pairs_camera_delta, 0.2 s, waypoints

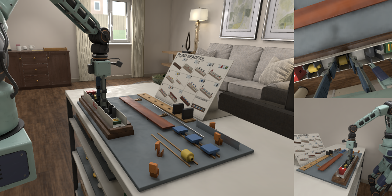R -201 16 966, -3 96 28, 47 26 -85, 44. Base. Camera 371, 2 -96 -28

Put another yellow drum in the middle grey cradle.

position x=+0 y=+1 z=+0 rotation rx=+0.0 ry=+0.0 rz=+0.0 grip=+14 | base forward=+0 left=+0 turn_left=+0.0
